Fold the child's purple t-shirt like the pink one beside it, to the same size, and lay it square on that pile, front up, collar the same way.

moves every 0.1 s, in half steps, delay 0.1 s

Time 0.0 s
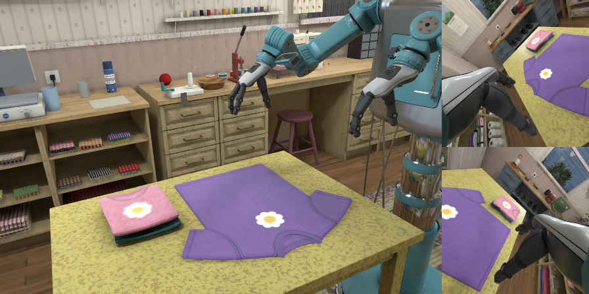C522 R519573515500600500408500461096t515488623i521606624m504606625e573551586 L583565441500600500592500539096t515512623i521394624m504394625e654539399

hold
B505498500
B516493500
B531487500
B542483500
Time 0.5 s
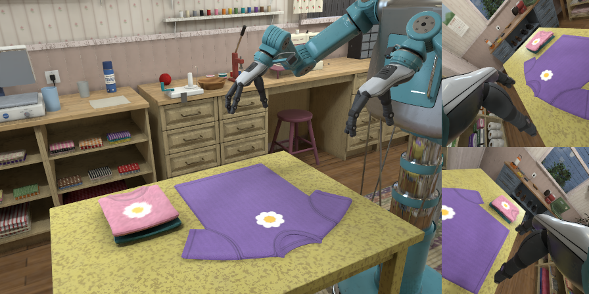C522 R513573515500600500408500461096t515488623i521606624m504606625e565551586 L577565441499600500592500539096t515512623i521394624m504394625e646539399

B546482500
B543483500
B535486500
B521491500
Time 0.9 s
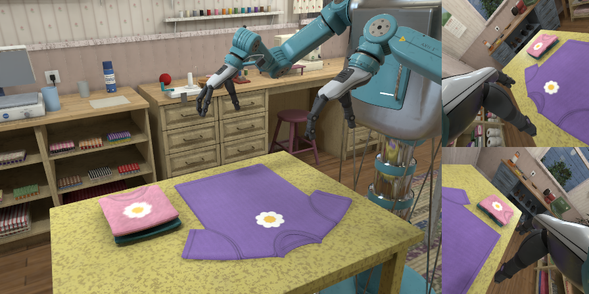C522 R491574515500600500408500461096t515488623i521606624m504606625e545551585 L555565440500600500592500539096t515512623i521394624m504394625e626539398

hold
hold
hold
hold
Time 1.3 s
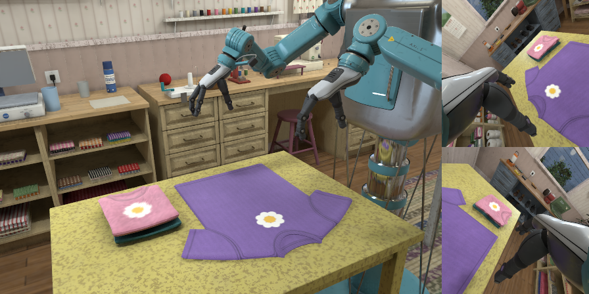C522 R490573515500600500408500461096t515488623i521606624m504606625e543551586 L554565441500600500592500539096t515512623i521394624m504394625e624539398

hold
hold
hold
hold
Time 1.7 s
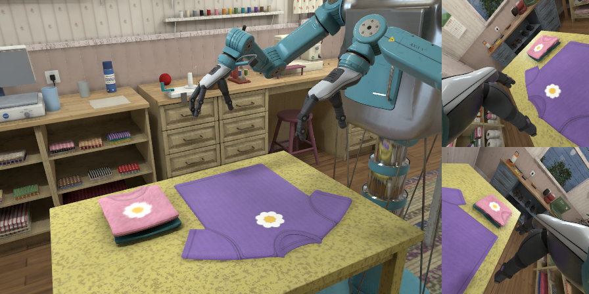C522 R490573515500600500408500461096t515488623i521606624m504606625e543551586 L554565441500600500592500539096t515512623i521394624m504394625e624539398

hold
hold
hold
R500506500e502510497 L500506500e499516504
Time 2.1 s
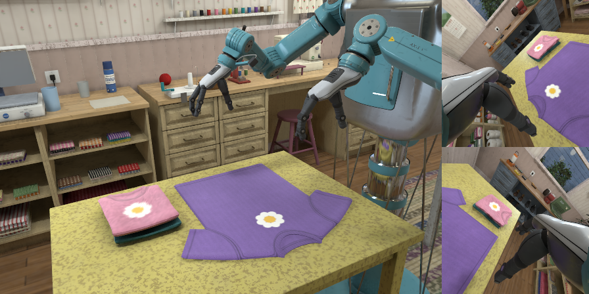C522 R490573515500600500408500461096t515488623i521606624m504606625e543551586 L554565441500600500592500539096t515512623i521394624m504394625e624539398

R500520500e503530492 L500520500e498540509
R500538500e503550490 L498536499e497560510
R500550500e504560491 L498548499e498572513
R498556499e506560492 L500556500e500576513
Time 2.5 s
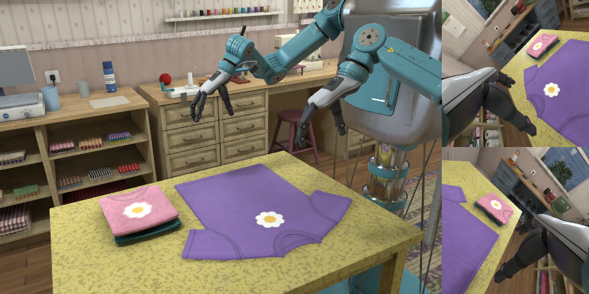C522 R490579515500600500408500461096t515488623i521606624m504606625e544557584 L554571440500600500592500539096t515512623i521394624m504394625e624546400

R500552500e503558492 L500552500500500500500e499568512
R500546500e500554493 L500546500e496562509
R500540500e498550493 L500540500e492558507
R500540500e498550493 L499540502e492558507
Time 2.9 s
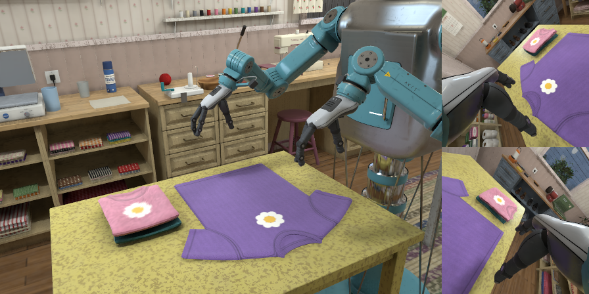C522 R490591515500600500408500461096t515488623i521606624m504606625e545573583 L554583441500600500592500539096t515512623i521394624m504394625e624565402

R500540500e499552492 L500540500e494558508
R500540500e499552492 L500540500e493560510
R500534500e497550490 L500534500e490560510
R500524500e494544488 L500524500e486554512
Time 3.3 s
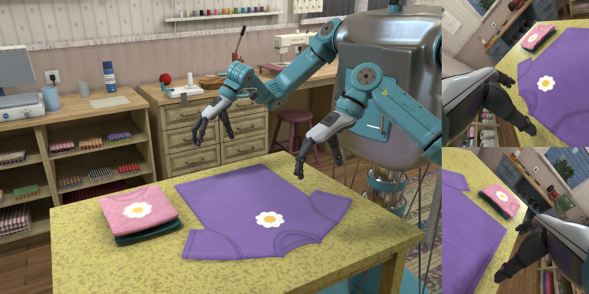C522 R489599515500600500408500461096t515488623i521606624m504606625e545581582 L554591441500600500592500539096t515512623i521394624m504394625e623575404

R501508498e497526490 Le490536513
L502500501
R502498501
hold
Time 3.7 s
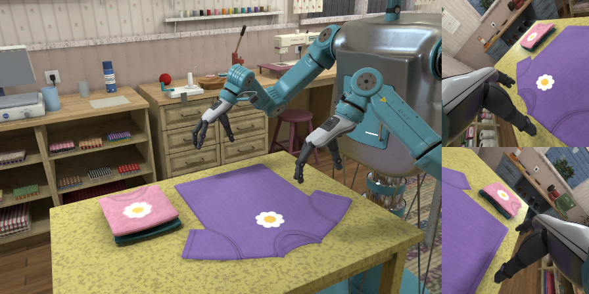C522 R490600515500600500408500461096t515488623i521606624m504606625e544587580 L554592441500600500592500539096t515512623i521394624m504394625e621582406

hold
R495504496t500502501i500498501m500497500 L489504494t500498501i500502501m500503500
R493504492t500508501i500492501m500492500 L478506489t500492501i500508501m500508500
R488504489t500511501i500489501m500488500 L468510483t500489501i500511501m500512500
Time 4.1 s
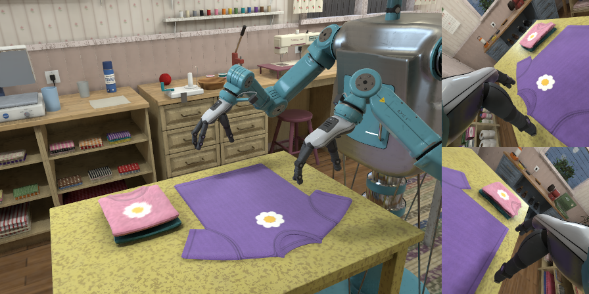C522 R489601515500600500408500461096t515489624i521604625m504604625e544587580 L552593440500600500592500539096t515511624i521396625m504396625e620582406

R484506485500498500500t500512500i500488500m500488500 L456514479499498502500t500488500i500512500m500512500
R480510483t500512500i500489500m500488500 L448518476t500488500i500511500m500512500
R480514483500498500500t500512500i500489500m500488500 L443522472500498500500t500488500i500511500m500512500
R479516482t500504500i500498500m500499500 L442526471t500496500i500502500m500501500
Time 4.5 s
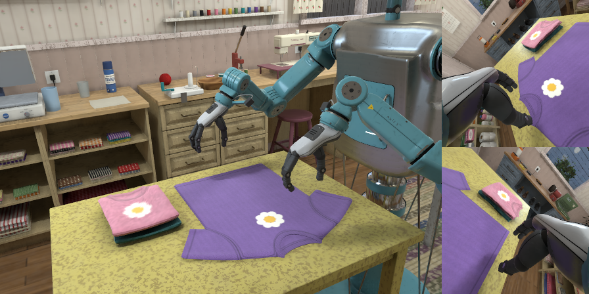C522 R485603511500600500408501460065t515507624i521586626m504587625e543586576 L541597434500600500592500540065t515493624i521414626m504413625e617581407

R479518482499498502500t500513500i500493500m500497500 L443528472499498502500t500487500i500507500m500503500
R480520483t500504500i500496500m500495500 L446530475t500496500i500504500m500505500
R484522485500498500500t500503500i500496500m500495500 L450530477500498503500t500497500i500504500m500505500
R484524485500496500500t500503500i500497500m500499500 L454532478t500497500i500503500m500501500
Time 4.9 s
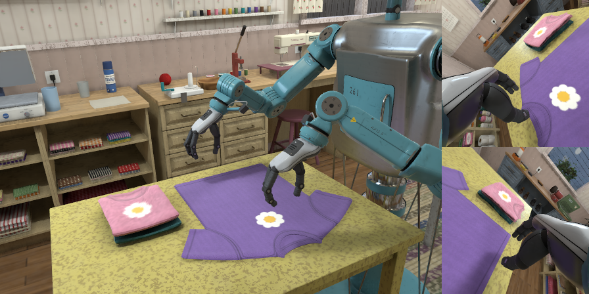C522 R481607507500600500409500459053t515514624i521581626m504582625e542586573 L529603428500600500591500541053t515486624i521419626m504418625e613581409

R484524488t501513498i500491499m500497499 L458534479500498500500t500487498i500509499m500503499
R484524491t500499500i500500499m500498500 L462534481500498500500t500501500i500500499m500502500
R484526491500498500500i500503500 L466534485499498502500i500497500m500501500
R486528492 L471536486499498502500
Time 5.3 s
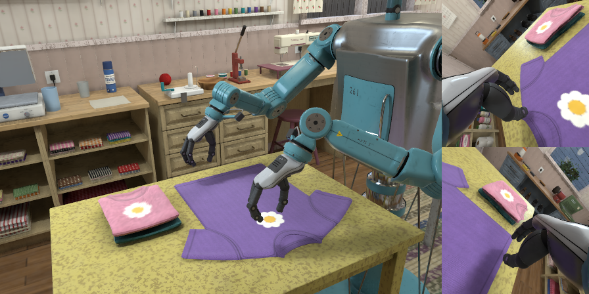C522 R477613505501600500410501457048t515517624i521579625m504580625e542586570 L521611424501600500590500543048t515483624i521421625m504420625e610582412

R489530494 L474538488
R491534496 L477540490
R491534496 L480540490
R492532497 L483538492
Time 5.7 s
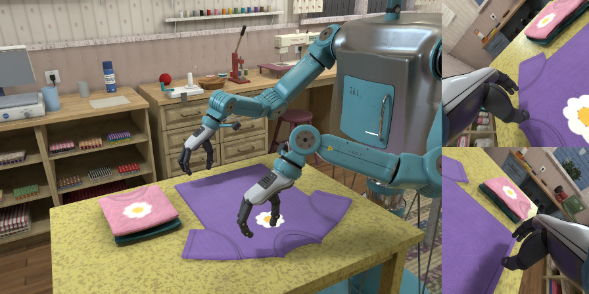C522 R475620503501600500410501457051t515514624i521580625m504580625e542586568 L516619421500600500590500543052t515486624i521420625m504420625e608583414

R495530496 L488534496
R497522498 L492526497
R497514500 L497516498
R499508502 L498508499
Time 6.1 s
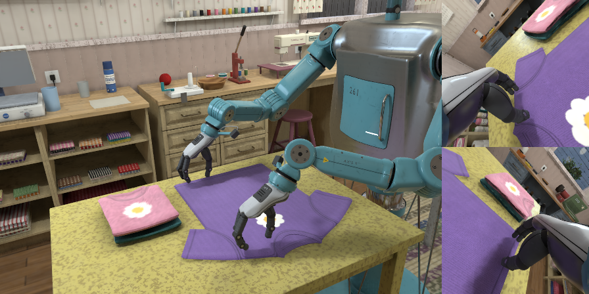C522 R474624503501600500410501457052t515514624i521580625m504580625e543587568 L514625421500600500590500543052t515486624i521420625m504420625e607584416

hold
hold
hold
R500504500499500502500 L499504504
R500510500 L500510507
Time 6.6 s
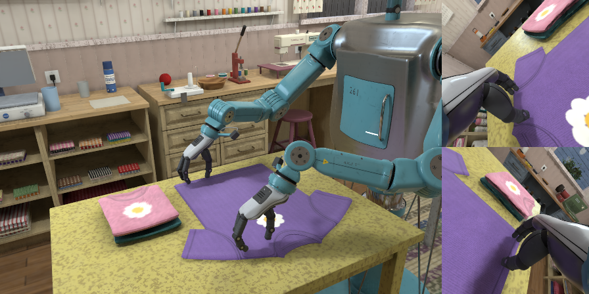C522 R474625503500600500410500457052t515514624i521580625m504580625e544588568 L513625421500600500590500543052t515486624i521420625m504420625e607584416

R500512500 L500512507
R501510498 L499512504
R501506498
L499502502
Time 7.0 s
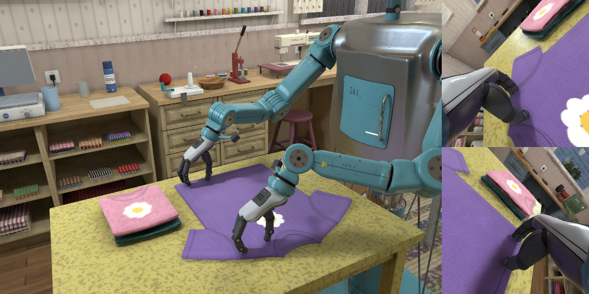C522 R474628503500600500410500457052t515514624i521580625m504580625e544588568 L513628422500600500590500543052t515486624i521420625m504420625e607585417

hold
R500500500
hold
R500502500 L501502498
R499504502 L501506498
R500506500 L500508500
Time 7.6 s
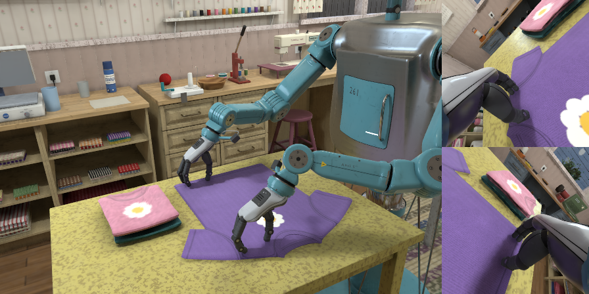C522 R474628503500600500410500457052t515514624i521580625m504580625e544588568 L513628422500600500590500543052t515486624i521420625m504420625e607585418

R500506500 L499508502
R500506500 L500508500
R500506500 L500510500
R500508500
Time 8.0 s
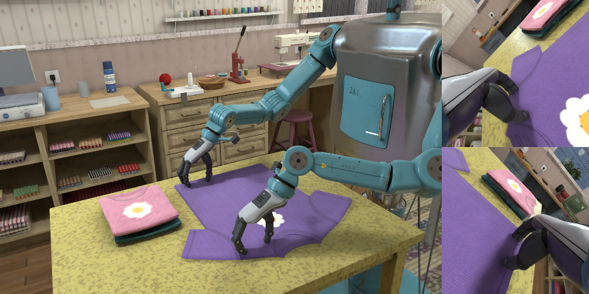C522 R474629503500600500410499457052t515514624i521580625m504580625e544588568 L513629422500600500590500543052t515487624i521420625m504420625e607585418

hold
Rm500501500
hold
Rt500499500
Lm500500501
Rt500503500i500497500m500498500 Lt500497500i500503500m500502501
Rt500505500i500495500m500495500 Lt500494500i500505500m500505500
L502508501t500495500m500505500
Rt500505500i500495500m500495500 Lt500495500i500505500m500505500
Ri500495500m500495500 Lt500495500i500505500m500505500
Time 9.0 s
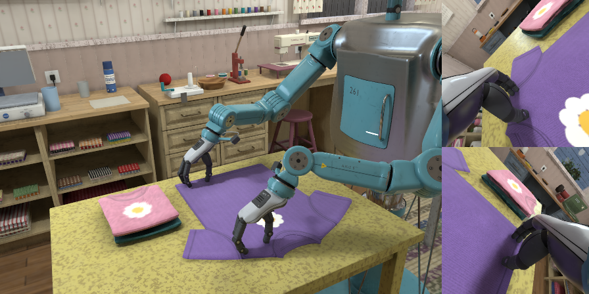C522 R474629503500600500410499457045t515516624i521576625m504576625e544588568 L513629422500600500590501543045t515484624i521424625m504424625e607585418

Rt500504500i500495500 L501510498i500505500m500505500
Rt500505500i500495500m500496500 Lt500495500i500505500m500505500
Ri500495500m500496500 Lt501495500i500505500m500505500
Rt500505500i500495500m500496500 Lt501495500i500505500m500505500
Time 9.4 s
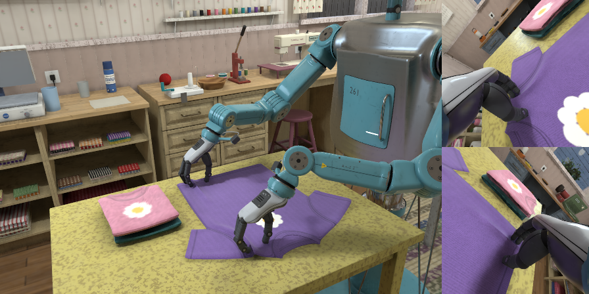C522 R474629503500600500410499457039t515518624i521571625m504571625e544588568 L513629422500600500590501543038t515482625i521429625m504429625e607585418

Rt500505500i500495500m500496500 Lt501494500i500505500m500505500
Rt500506500i500494500m500496500 L501508498t500494500i500505500m500505500
Rt500506500i500494500m500496501 Lt500494500i500505500m500505500
R500506500t500506500i500494500m500496501 Lt500493500i500505500m500505500
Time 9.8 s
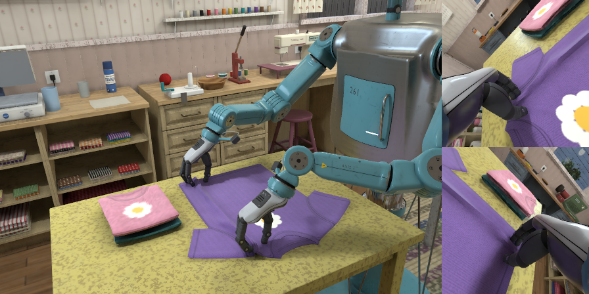C522 R474629503500600499410499457029t515522625i521566626m504566625e544588568 L513629422500600500590500543028t515478625i521435625m504436625e607585418

Rt500507500i500494500m500495500 L500510500t500493499i500505500m500505500
Rt500507500i500494500m500494500 Lt500493499i500505500m500505500
R499508502t500507500i500493500m500494500 Lt501493500i500506500m500505500
Rt500507500i500493500m500495500 Li500506500m500505500
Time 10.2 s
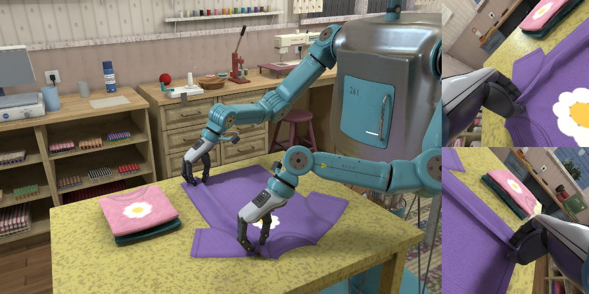C522 R474628503500600500410499457015t515529625i521558626m504559626e544588568 L513629422499600500590501543013t515470624i521441626m504442625e607585418

Rt500508499i500493499m500494499 Lt500495500i500506500m500505500
Rt500508499i500492498m500494499 Lt500493500i500506500m500505500
Rt500507499m500495500 L501510498t500492499i500507499m500506500
Rt500502499m500496500 Lt500492499i500506498m500506499
